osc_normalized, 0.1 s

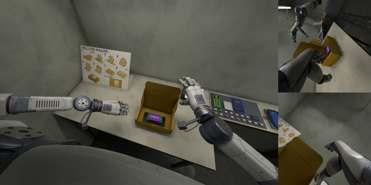R 500 -73 1146, 66 33 -68, 62 29 73, 96, tips 15 -12 123, 21 106 124, 4 107 125, -13 106 122, -28 104 102. L 376 222 988, 47 -16 -87, -6 97 -22, 56, tips 15 -11 124, 21 -82 125, 4 -82 125, -12 -82 122, -28 -84 109. Head 18 52. Camera 121 23 1565, 58 19 -79, 31 -95 0

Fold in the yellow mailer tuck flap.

[0.007, 0.032, -0.002, 0.005, -0.029, -0.005, -1.00, 0.000, 0.000, 0.000, 0.000, 0.000, 0.000, 0.000, 0.000, 0.000, 0.000, 0.000, 0.000, 0.000, 0.000, 0.000, -0.022, -0.023, -0.021, 0.023, -0.065, -0.003, -0.15, 0.000, 0.000, 0.000, 0.000, 0.000, 0.000, 0.000, 0.000, 0.000, 0.000, 0.000, 0.000, 0.000, 0.000, 0.000, 0.000, 0.000]
